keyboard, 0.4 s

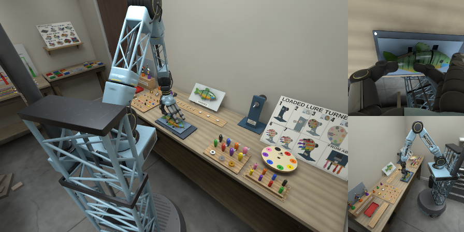R -67 719 986, 5 99 -11, 72 -12 -69, 35, tips 0 -30 158, 30 117 164, 0 28 160, -30 111 167. Base. Camera 773, -3 59 81, 100 4 0

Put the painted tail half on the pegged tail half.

> f9 w1 e1 l2 x2 index 0 1 -1 middle 0 1 1 ring 0 3 -2
